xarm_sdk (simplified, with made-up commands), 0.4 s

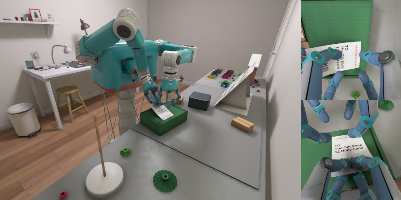R 396 -65 109, 75 -15 -64, -59 -60 -54, 0, tips 0 -8 121, 10 0 121, 0 5 124, -7 0 124. L 467 -57 136, 1 0 -100, 70 71 1, 43, tips 0 28 123, 29 0 123, 0 -28 123, -28 0 123. Base. Camera 901 -561 464, -67 60 -43, 66 75 2
right.set_servo_cartesian([396.2, -64.8, 108.7, -139.9, -32.7, -68.6])
right.set_gripper_position(1)
right.move_thumb(0.0, -8.3, 120.8)
right.move_index(10.4, 0.0, 120.8)
right.move_middle(0.0, 5.2, 123.7)
right.move_ring(-6.8, 0.0, 123.7)
left.set_servo_cartesian([467.1, -56.5, 136.4, 179.5, 0.1, 135.3])
left.set_gripper_position(292)
left.move_thumb(0.0, 28.3, 123.0)
left.move_index(28.6, 0.0, 123.1)
left.move_middle(0.0, -28.5, 123.2)
left.move_ring(-28.4, 0.0, 123.3)
base.move(0.0, 0.0, 0.0)

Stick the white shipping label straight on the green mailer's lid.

right.set_servo_cartesian([396.6, -62.7, 97.8, -139.8, -32.2, -69.7])
right.set_gripper_position(0)
right.move_thumb(-1.0, -5.6, 119.5)
right.move_index(8.5, -3.0, 119.9)
right.move_middle(0.0, -6.0, 117.4)
right.move_ring(4.5, 0.0, 117.5)
left.set_servo_cartesian([465.6, -61.7, 124.9, 179.6, 0.1, 135.2])
left.set_gripper_position(295)
left.move_thumb(0.0, 28.5, 123.1)
left.move_index(29.2, 0.0, 123.5)
left.move_middle(0.0, -28.8, 123.3)
left.move_ring(-28.7, 0.0, 123.4)
